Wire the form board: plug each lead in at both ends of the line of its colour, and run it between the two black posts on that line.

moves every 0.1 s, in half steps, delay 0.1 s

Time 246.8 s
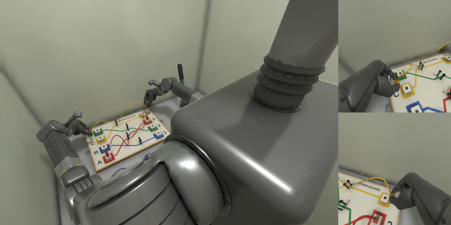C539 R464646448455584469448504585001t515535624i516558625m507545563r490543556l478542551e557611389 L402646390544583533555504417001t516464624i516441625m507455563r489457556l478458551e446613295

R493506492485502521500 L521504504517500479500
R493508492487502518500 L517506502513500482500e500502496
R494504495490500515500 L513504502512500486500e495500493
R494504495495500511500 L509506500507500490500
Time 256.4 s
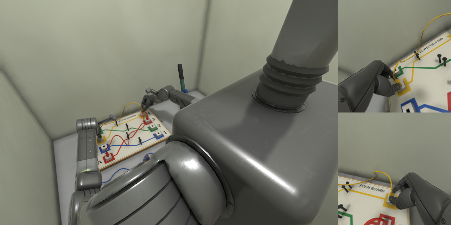C539 R460653446459589482454496589001t516536624i516558626m507545563r490543556l478542551e557612388 L409653392499599515555513418001t516464624i516441625m507455563r489457556l478458551e448616291

R497502496514502471500
R497504496514502471500
R496504498514502471500
R498504499514502471500
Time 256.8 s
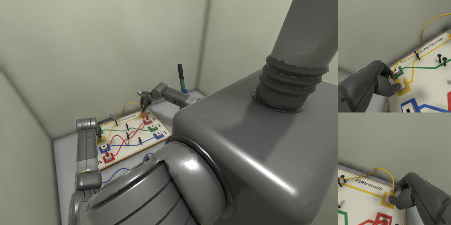C539 R459653446475596492454496589001t517536624i516558626m507545563r490543556l478542551e551609388 L409653392499599515555513418001t516464624i516441625m507455563r489457556l478458551e448616291

R501504498513502470500
R501506498513504475500
R505508498509514491500
R511512496506526505500
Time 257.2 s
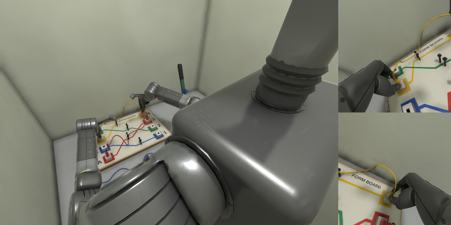C539 R459652445488599501458494591001t517536624i516558626m507545563r490543556l478542551e546608388 L409653392499599515555513418001t516464624i516441625m507455563r489457556l478458551e448616291

R513512497505530507500t499513496
R508514497504522500500
R503514499500496491500
R501514503495470484500
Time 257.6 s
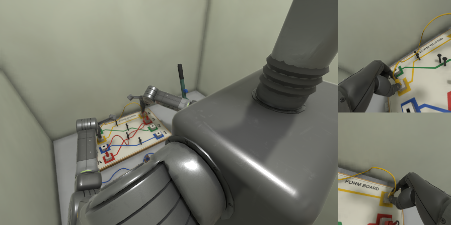C539 R459652445486599505468491594001t517536624i516558626m507545563r490543556l478542551e546609385 L409653392499599515555513418001t516464624i516441625m507455563r489457556l478458551e448616291

R502514505493458483500e507478530 Lt497489497
R504514506495456488500
R508514506497464496500
R511514501500480504500
